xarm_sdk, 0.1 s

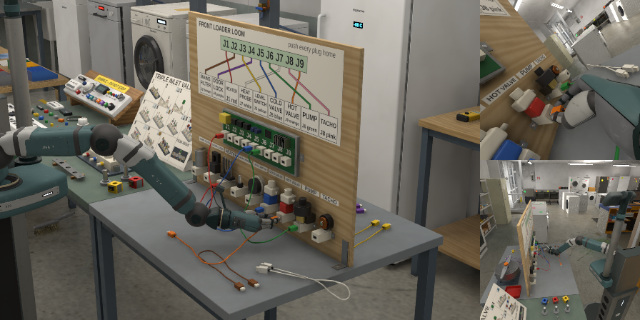R 673 571 79, 20 97 -16, 98 -21 -6, 3, tips 12 34 123, 16 60 125, 6 45 63. Base. Camera 2030 -994 995, -65 68 -33, 72 69 -1
arm.set_servo_cartesian([673.2, 571.1, 79.4, -159.8, -80.5, 57.7])
arm.set_gripper_position(26)
arm.move_thumb(12.1, 34.4, 123.3)
arm.move_index(15.7, 59.6, 125.3)
arm.move_middle(6.5, 44.9, 63.0)
base.move(0.0, 0.0, 0.0)

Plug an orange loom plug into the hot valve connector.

arm.set_servo_cartesian([672.7, 580.4, 80.4, -160.7, -80.8, 59.0])
arm.set_gripper_position(0)
arm.move_thumb(20.3, 75.8, 100.4)
arm.move_index(24.6, 18.4, 99.3)
arm.move_middle(6.4, 44.9, 63.2)
